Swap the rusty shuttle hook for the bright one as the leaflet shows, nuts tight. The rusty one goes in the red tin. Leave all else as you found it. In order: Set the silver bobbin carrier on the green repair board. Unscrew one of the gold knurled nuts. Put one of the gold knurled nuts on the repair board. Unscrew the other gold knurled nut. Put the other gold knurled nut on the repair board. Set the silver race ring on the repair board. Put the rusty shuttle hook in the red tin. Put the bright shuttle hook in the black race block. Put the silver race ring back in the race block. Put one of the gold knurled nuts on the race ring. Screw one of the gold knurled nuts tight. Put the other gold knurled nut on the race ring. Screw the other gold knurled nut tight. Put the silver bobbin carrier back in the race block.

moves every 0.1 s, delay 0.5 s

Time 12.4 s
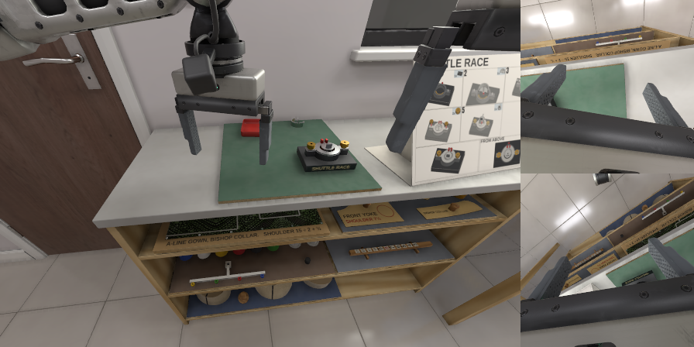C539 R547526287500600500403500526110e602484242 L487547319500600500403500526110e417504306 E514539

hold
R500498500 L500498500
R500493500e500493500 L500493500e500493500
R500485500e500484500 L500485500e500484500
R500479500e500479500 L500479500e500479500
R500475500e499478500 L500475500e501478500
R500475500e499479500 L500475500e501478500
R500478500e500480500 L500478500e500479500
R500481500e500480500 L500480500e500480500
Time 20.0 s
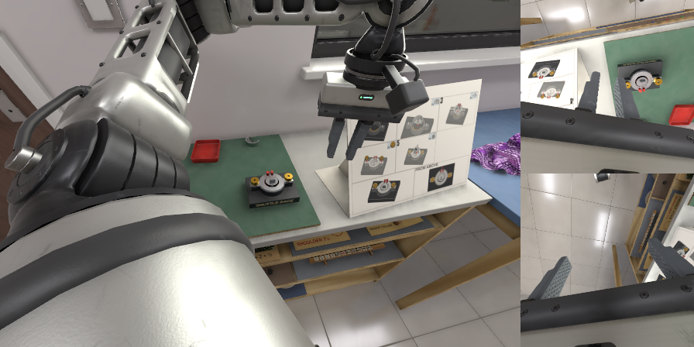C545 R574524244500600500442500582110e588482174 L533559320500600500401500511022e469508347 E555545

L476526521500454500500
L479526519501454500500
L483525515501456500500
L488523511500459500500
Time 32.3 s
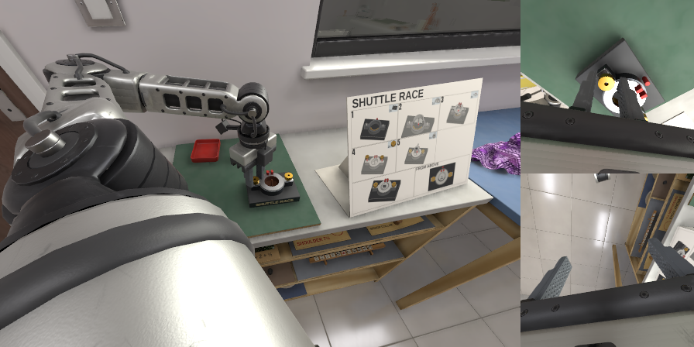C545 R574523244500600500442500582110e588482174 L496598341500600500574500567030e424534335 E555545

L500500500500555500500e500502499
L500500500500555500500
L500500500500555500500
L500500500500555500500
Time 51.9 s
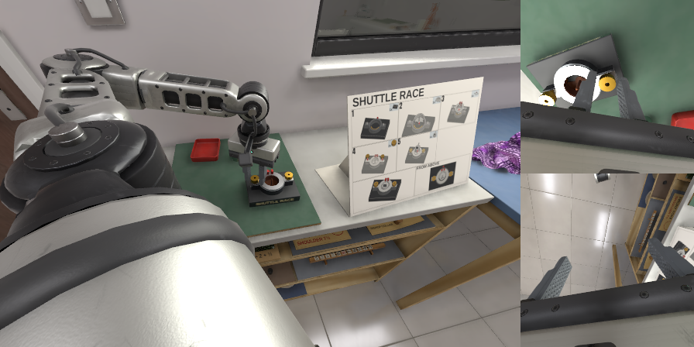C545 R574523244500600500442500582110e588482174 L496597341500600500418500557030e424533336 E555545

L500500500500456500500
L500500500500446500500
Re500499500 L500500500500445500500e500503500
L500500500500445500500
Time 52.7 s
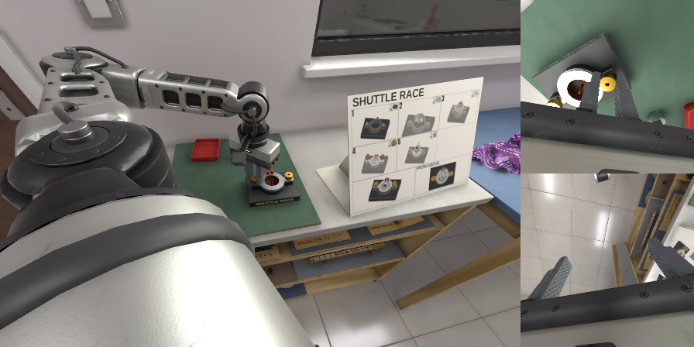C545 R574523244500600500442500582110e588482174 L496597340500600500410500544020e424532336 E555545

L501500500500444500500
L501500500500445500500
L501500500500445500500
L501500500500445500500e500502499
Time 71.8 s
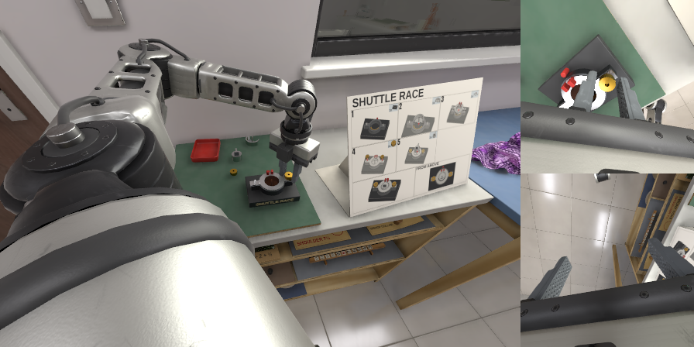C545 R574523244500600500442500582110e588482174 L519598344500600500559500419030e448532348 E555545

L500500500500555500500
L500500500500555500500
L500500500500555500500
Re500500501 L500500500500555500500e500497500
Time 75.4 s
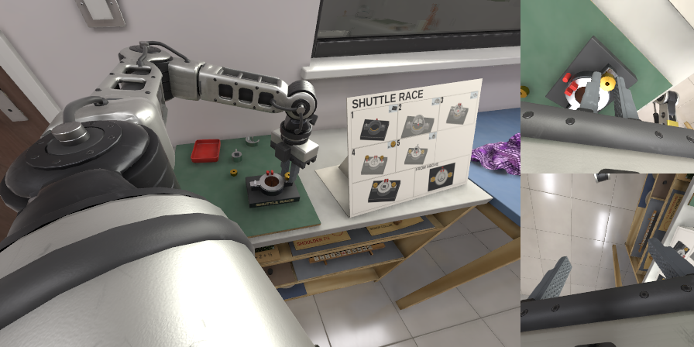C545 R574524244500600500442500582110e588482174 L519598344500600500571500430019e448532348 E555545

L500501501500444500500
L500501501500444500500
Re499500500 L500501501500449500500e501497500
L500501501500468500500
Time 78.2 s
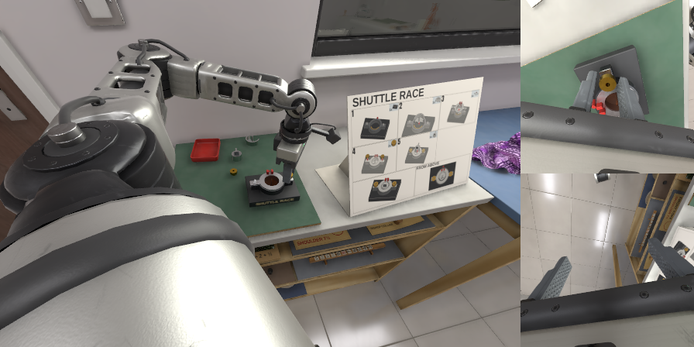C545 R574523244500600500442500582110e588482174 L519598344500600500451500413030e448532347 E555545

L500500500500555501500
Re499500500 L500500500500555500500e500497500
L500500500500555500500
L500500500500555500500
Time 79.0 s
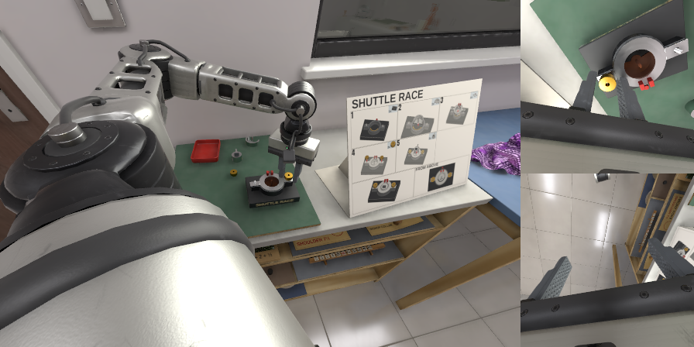C545 R574524244500600500442500582110e588482174 L519599344500600500424500565030e448532347 E555545

L500500500500456500500
Re499500500 L500500500500446500500e501497500
L500500500500445500500
L500500500500445500500
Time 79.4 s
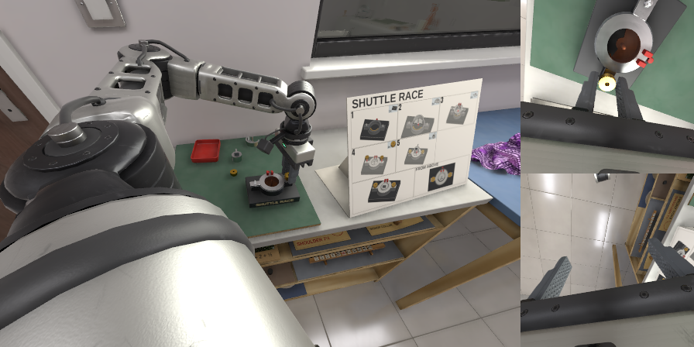C545 R574524244500600500442500582110e588482174 L519598344500600500463500593020e448532347 E555545

L500500500500445500500
L500500500500445500500
L500500500500445500500
L500500500500444500500
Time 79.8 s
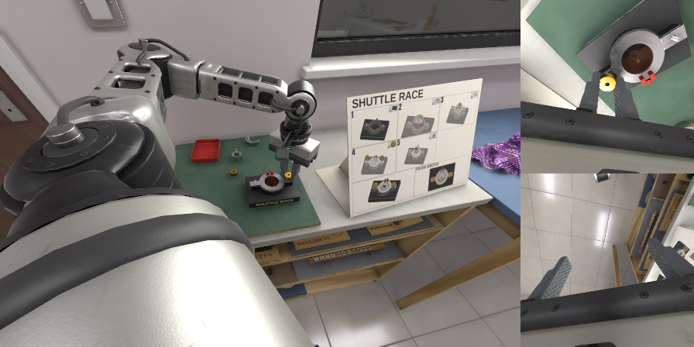C545 R574524244500600500442500582110e588482174 L519598344500600500410500544020e448531347 E555545

Re499500500 L500500500500444500500e500497500
L501500500500445500500
L501500500500445500500
L501500500500445499500
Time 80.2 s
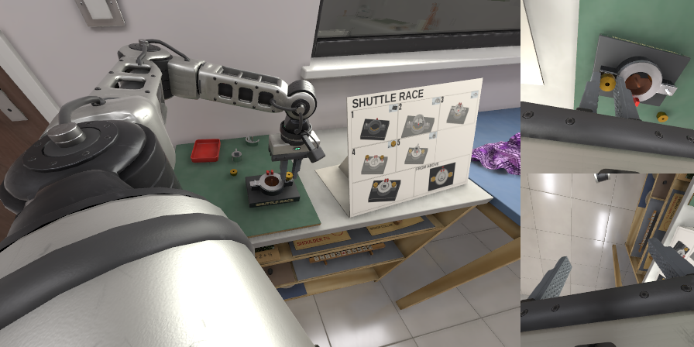C545 R574523244500600500442500582110e588482174 L519598344500600500404500473020e448532347 E555545

L501500500500445499500
L501500500500445500500
L501500500500445500500
Re500501500 L501500501500445500500e500497500
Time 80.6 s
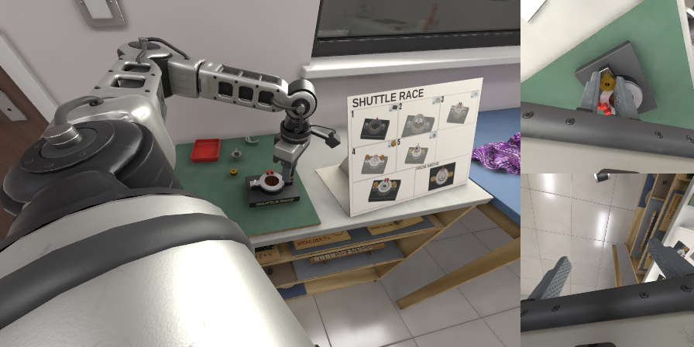C545 R574523244500600500442500582110e588482174 L519598344500600500465500406020e448531348 E555545

L501500501501445500500
L501500501501444500500
L501500501500444500500
L500500501500445500500
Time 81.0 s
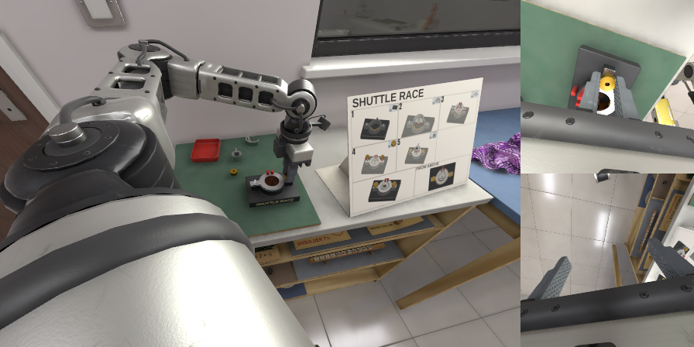C545 R574523244500600500442500582110e588482174 L519598344500600500536500407020e448532347 E555545

L500501501501445500500
L500501501501445500500e501499501
L500501501500445500500
L500501501500445500500
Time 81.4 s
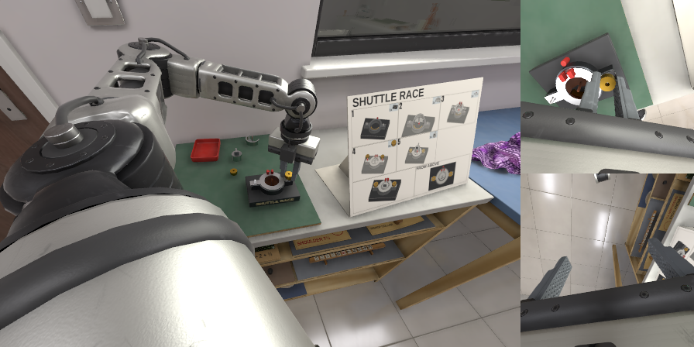C545 R574523244500600500442500582110e588482174 L519598344500600500593500464020e448531348 E555545

L500501501500448500500
L500501501500467500500
hold
hold
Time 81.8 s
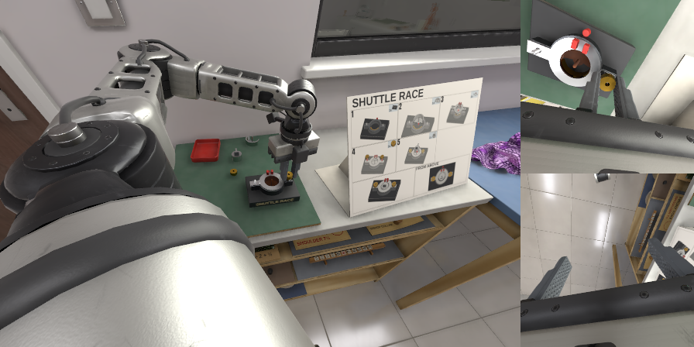C545 R574523244500600500442500582110e588482174 L519598344500600500589500545020e448532348 E555545

hold
L500501501500523500510
L500501501500546500500e500498501
Re502503501 L500500500500555500500
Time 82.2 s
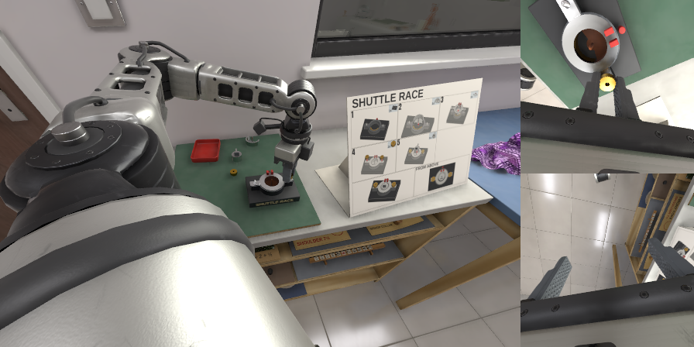C545 R574524244500600500442500582110e588482174 L519598344500600500548500588020e448532348 E555545

L500499499500555500500
Re501503500 L500500499500555500500e500498500
L500500500500555500500
L500500500500555500500
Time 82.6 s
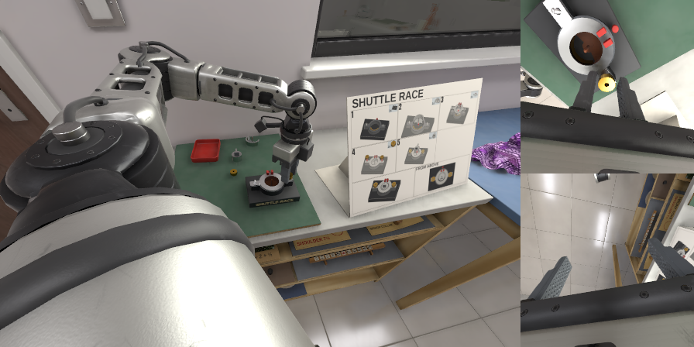C545 R574523244500600500442500582110e588482174 L519598345500600500567500574030e448532348 E555545

L500500500500555500500
L500500500500555500500
L500500500500555500500
L500500500500555500500e499498501
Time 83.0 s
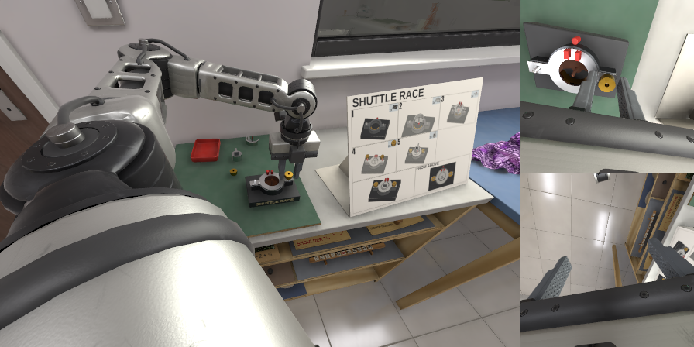C545 R574523244500600500442500582110e588482174 L519598344500600500600500500030e448531347 E555545

L500500500500555500500
L500500500500555500500
L500500500500555500500
L500500500499555500500
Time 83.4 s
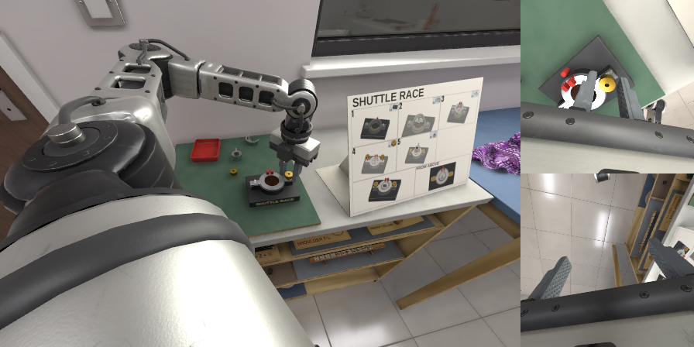C545 R574523244500600500442500582110e588482174 L519598344500600500568500426030e448532348 E555545

Re499500500 L500500500499555500500e500497500
L500500500500555500500
L500500500500555500500
L499500500500555500500
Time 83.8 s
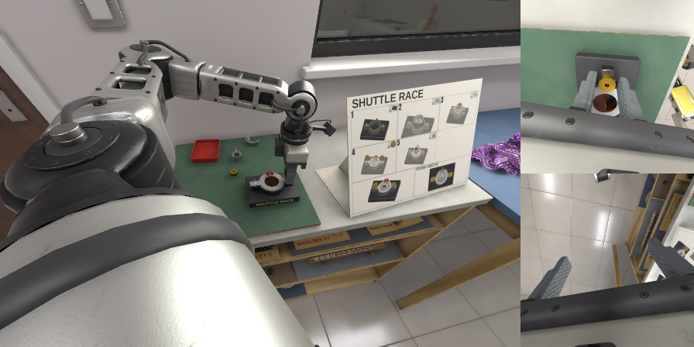C545 R574524244500600500442500582110e588483174 L519598344500600500481500402030e448532348 E555545

L500500500500555500500
L500500500500555500500
Re499500500 L500500500500555500500e501497500
L500500500500555500500
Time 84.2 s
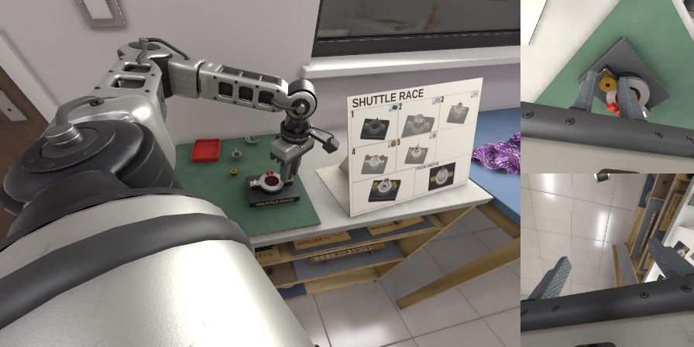C545 R574523244500600500443500582110e588482174 L519598344500600500420500440030e448531348 E555545

L500500500500555500500
L500500500500555500500
L500500500500551500496
L500500500500533501500
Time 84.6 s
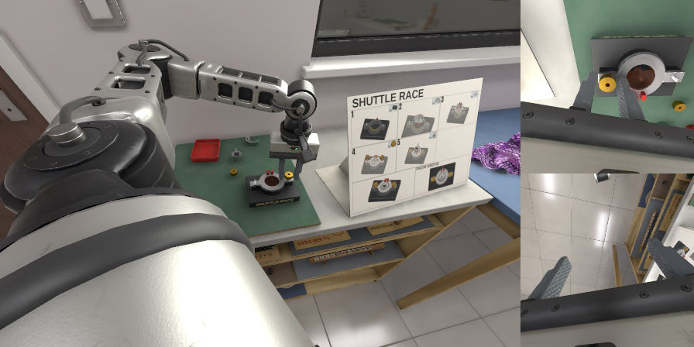C545 R574523244500600500442500582110e588482174 L519598344500600500402500518030e448532348 E555545

L500500500500509501470
L500500500500479500500
L500500500500456500500
Re500500501 L500500500500446500500e500497500
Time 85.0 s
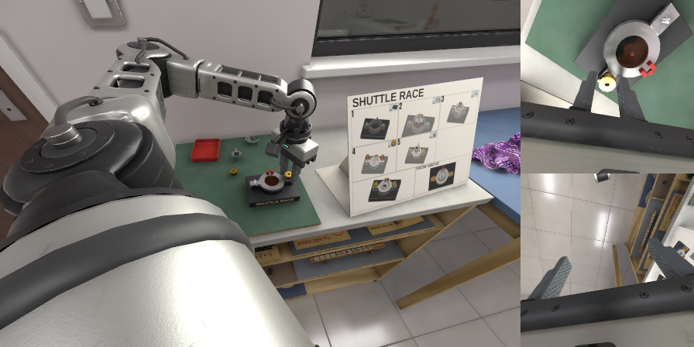C545 R574523244500600500442500582110e588482174 L519598344501600500447500585030e447531347 E555545

L500500500500445500500
L500500500500445500500
L500500500500445500500
L500500500500445500500
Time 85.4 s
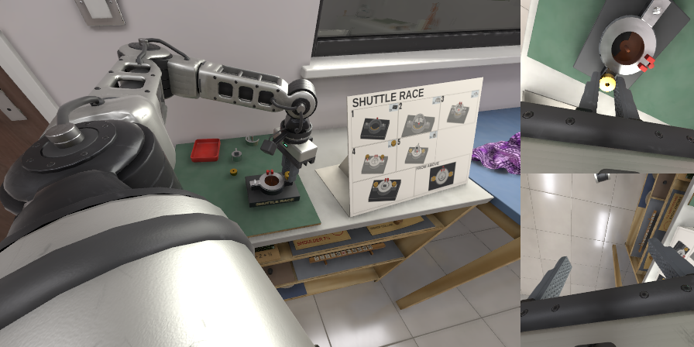C545 R574523244500600500442500582110e588482174 L519598344500600500444500583020e448531348 E555545

L500500500500445500500
L500500500501445500500e500499500
L500500500501444500500
L501500500500444500500
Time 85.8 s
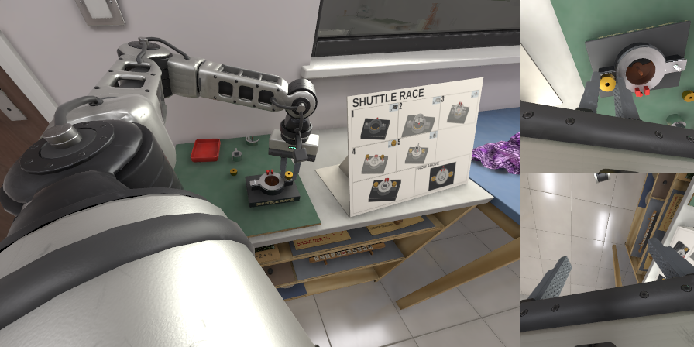C545 R574523244500600500442500582110e588482174 L519598344500600500401500514020e448531348 E555545

L501500500500445500500
Re499500500 L501501500500445500500e500498500
L501501500500445500500
L501501500501445500500
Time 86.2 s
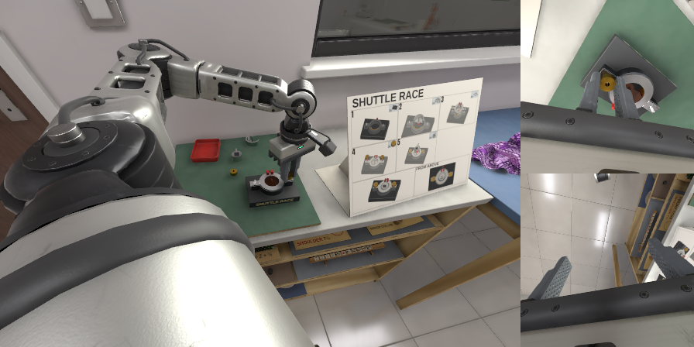C545 R574523244500600500442500582110e588482174 L519598344500600500423500436020e448532347 E555545

L501501500500445500500
L501501500500445500500
L501501501501445500500
Re499500500 L501501501500445500500e500498500
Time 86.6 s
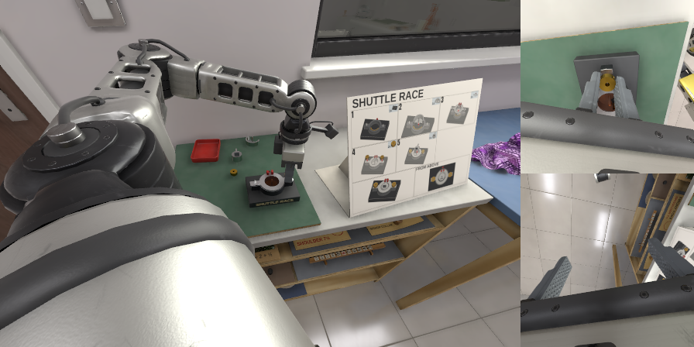C545 R574523244500600500443500582110e588482174 L519598344500600500506500400020e448531348 E555545

L500501501500444500500
L500501500501444500500
L500501500501445500500
L500501500500445500500
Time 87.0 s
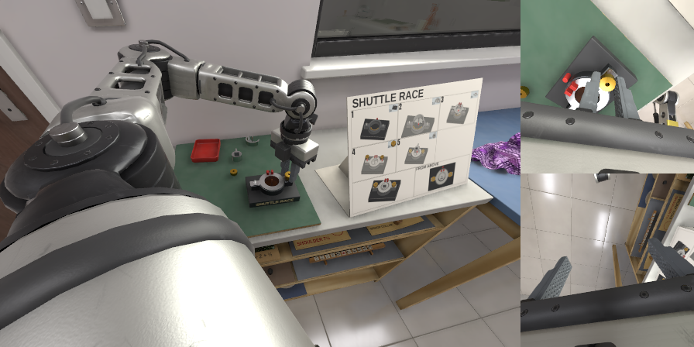C545 R574523244500600500442500582110e588482174 L519598344500600500571500429020e448532348 E555545

L500501500500445500500
L500501500500445500500e500498501
L500500500500449500500
L500499501500468500500
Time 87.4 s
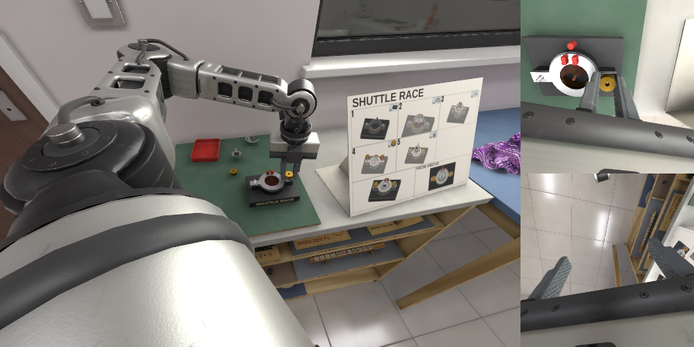C545 R574523244500600500442500582110e588482174 L519598344500600500599500516020e448532348 E555545

L500497500
L500497500500498500500
hold
hold
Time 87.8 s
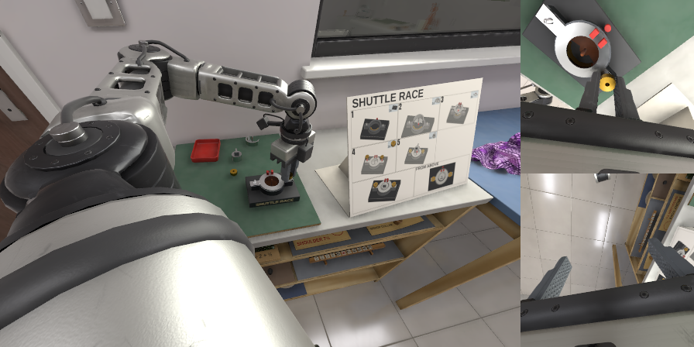C545 R574523244500600500442500582110e588482174 L519598344500600500564500577020e448532348 E555545

L498488500500503500500
L491478500500508500500
L473483500500523500500
L455493501500538500500
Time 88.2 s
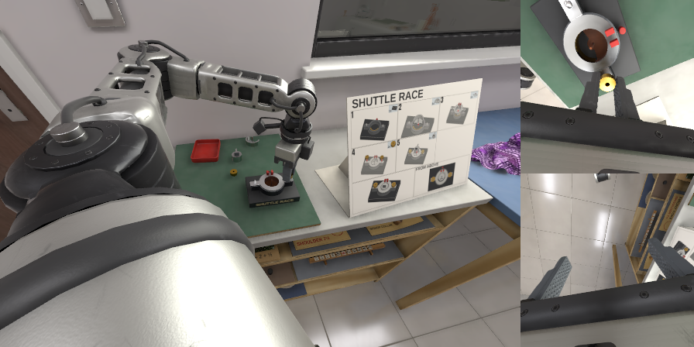C545 R574524244500600500442500582110e588482174 L519597344500600500548500588020e447532347 E555545

L446499501500545500500
L445500500500547501500e448508465
L446501500500547501500e452512461
L449505500499545501500
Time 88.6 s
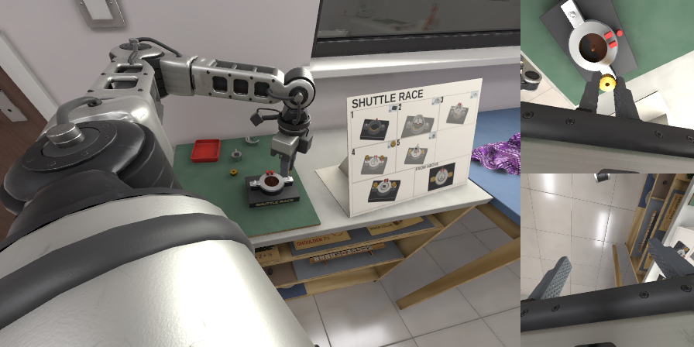C545 R574524244500600500442500582110e588482174 L516592344500600500556500583020e445531347 E555545

L461517500500535500500
L474530500500522500500
L488535501500511501500
L496534501
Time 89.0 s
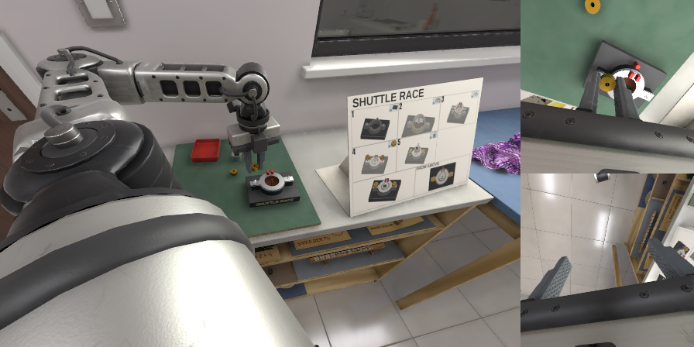C545 R574523244500600500443500582110e588482174 L490590345500600500598500521020e419534331 E555545

L500526500
L500517500
L501508500
hold
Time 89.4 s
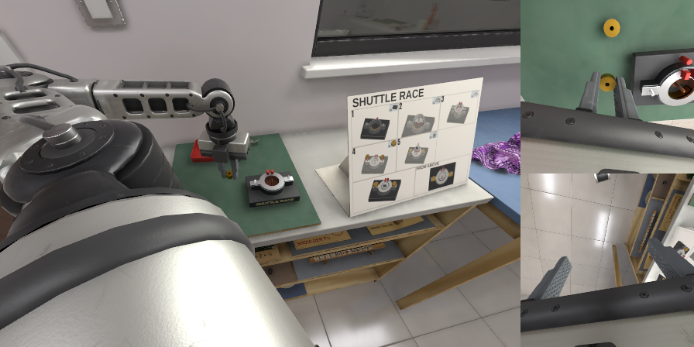C545 R574523244500600500442500582110e588482174 L478600345500600500599500485020e410535321 E555545

hold
L500501500500500500512
hold
hold
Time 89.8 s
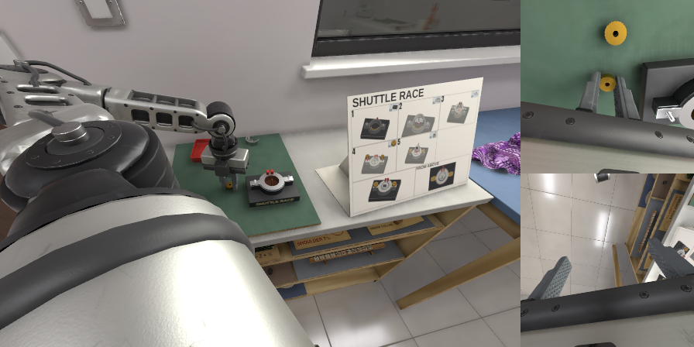C545 R574523244500600500442500582110e588482174 L477610345500600500599500484020e412533323 E555545

hold
L500498500
L500489500e496505495
L500480500e495504494
L500475500e495503494
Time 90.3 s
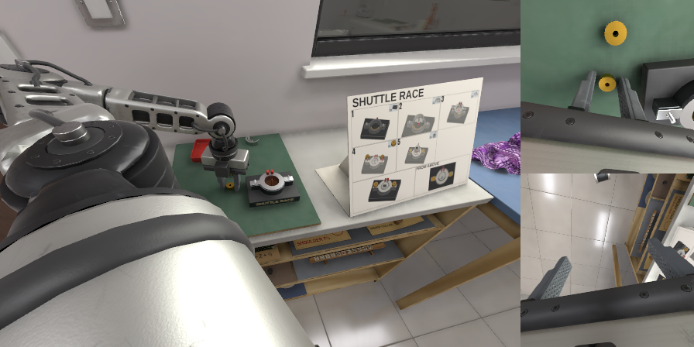C545 R574523244500600500442500582110e588482174 L477610345500600500599500484032e412533324 E555545

L502473500500502500489e496502496
L508471501500510500500
L515473502499519500500
L525482504499530500500
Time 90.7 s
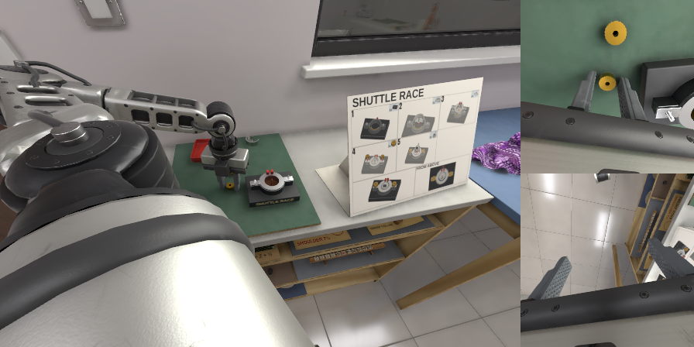C545 R574523244500600500442500582110e588482174 L477608345500600500599500484032e411534323 E555545

L533492505500539500500
L536498505500544500500
L536500506500544500500
L534500506500542500500
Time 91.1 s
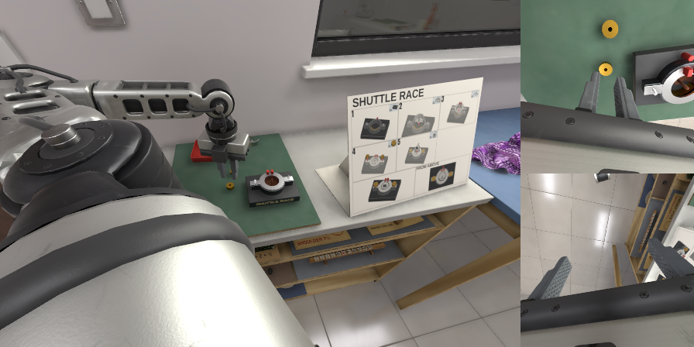C545 R574523244500600500442500582110e588482174 L479596345500600501597500477021e410535322 E555545

L531500505500538500500
L522503503500528499500
L513506502500517499500
L506505501500508500500
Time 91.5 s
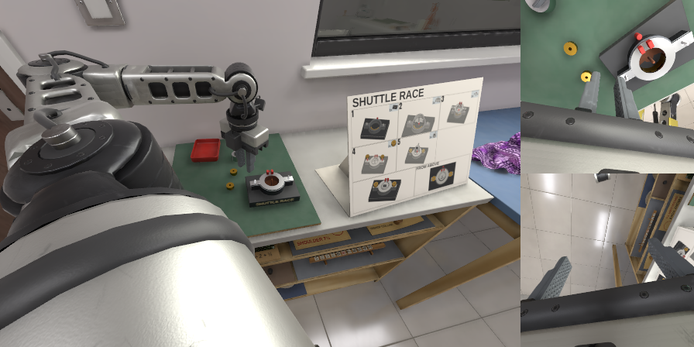C545 R574523244500600500442500582110e588482174 L492591347500600500571500430021e421533333 E555545

hold
hold
hold
hold
